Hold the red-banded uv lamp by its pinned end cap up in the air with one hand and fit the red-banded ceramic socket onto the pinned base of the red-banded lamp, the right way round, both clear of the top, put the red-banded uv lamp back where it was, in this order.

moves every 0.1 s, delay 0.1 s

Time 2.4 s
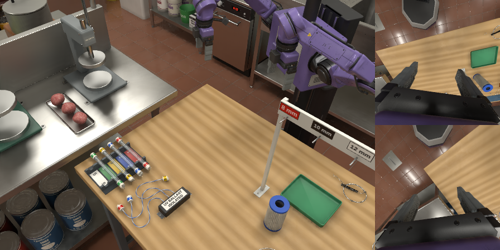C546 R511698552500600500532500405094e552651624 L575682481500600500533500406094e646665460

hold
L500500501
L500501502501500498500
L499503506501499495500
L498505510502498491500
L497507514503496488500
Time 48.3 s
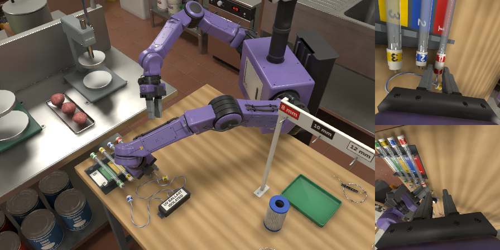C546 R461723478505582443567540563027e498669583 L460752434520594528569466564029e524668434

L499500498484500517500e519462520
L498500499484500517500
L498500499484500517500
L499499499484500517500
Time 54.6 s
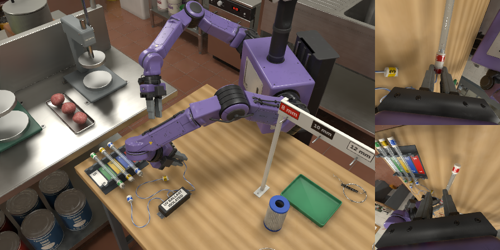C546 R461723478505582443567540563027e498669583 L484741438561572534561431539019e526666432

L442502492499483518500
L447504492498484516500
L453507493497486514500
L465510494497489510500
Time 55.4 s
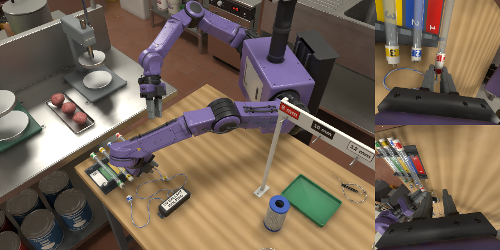C546 R461723478505582443567540563027e498669583 L460745434532585541563448557019e521677431

hold
hold
hold
L500504500499500500500
L499509500
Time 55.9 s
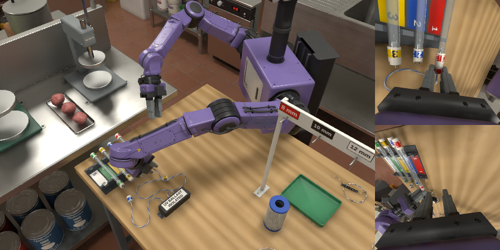C546 R461723478505582443567540563027e498669583 L460746434532585541563448558019e521677431

L499513500
L499512500
L500510500
L500507500499500499500
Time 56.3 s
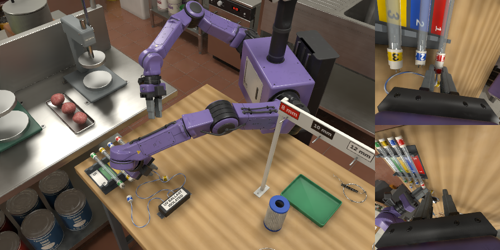C546 R461724478505582443567540563027e498669583 L460750434532586541563449558019e520679432

hold
L500502500499499499510
L500501500499499500507
hold
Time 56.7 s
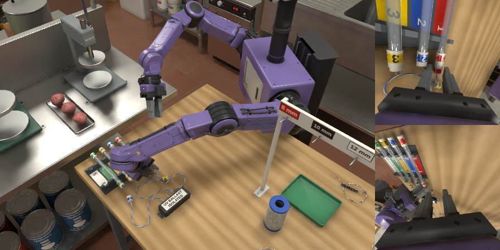C546 R461723478505582443567540563027e498669583 L460751434533586540562449559025e520680432

L500500500500500500500
hold
hold
hold
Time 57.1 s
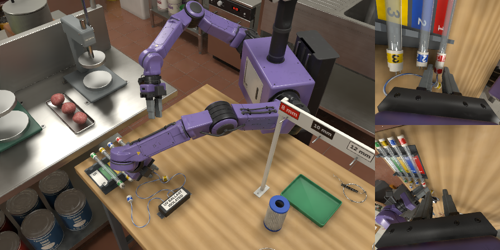C546 R461723478505582443567540563027e498669583 L460751434533586540562449559026e519680432

L500496497
L500492495
L498485492
L496480491
L498473496498500502500
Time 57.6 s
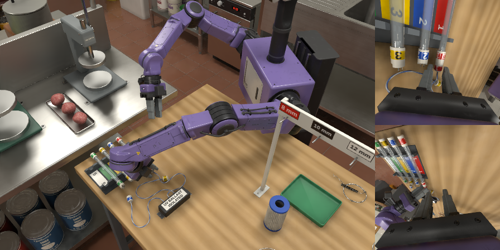C546 R461723478505582443567540563027e498669583 L459748432533586540562449559026e520681431

L501468502496500504500
L503463507495501506500
L505463508495501506500
L504469507496501505500
